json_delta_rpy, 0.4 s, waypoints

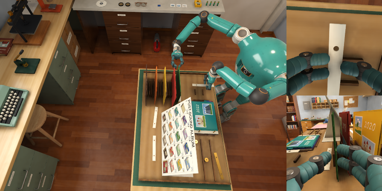R 611 -219 908, 40 92 -1, 92 -40 0, 8, tips 0 -13 145, 12 12 147, -12 12 147. L 455 -8 859, 0 0 -100, 37 93 -1, 14, tips 0 17 129, 12 -14 130, -12 -14 130. Base. Camera 1150 496 2002, -16 -45 -88, -94 34 0

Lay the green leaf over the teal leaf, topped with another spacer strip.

{"right": {"position": {"x": 14.5, "y": 30.4, "z": -16.3}, "rotation": {"roll": 0.4, "pitch": 0.2, "yaw": -0.2}, "grip": 0.07, "thumb": {"thumb_x": 0.0, "thumb_y": -0.1, "thumb_z": 0.0}, "index": {"index_x": 0.0, "index_y": 0.7, "index_z": -0.6}, "middle": {"middle_x": 0.0, "middle_y": -0.1, "middle_z": 0.0}}, "left": {"position": {"x": 13.3, "y": 41.9, "z": 21.2}, "rotation": {"roll": 0.2, "pitch": 0.1, "yaw": 0.0}, "grip": 0.00, "thumb": {"thumb_x": 0.0, "thumb_y": -2.6, "thumb_z": -1.5}, "index": {"index_x": 0.0, "index_y": 2.4, "index_z": -0.9}, "middle": {"middle_x": 0.0, "middle_y": 2.1, "middle_z": -0.9}}, "base": {"forward": -0.3, "left": -0.5, "turn_left": 0.0}}
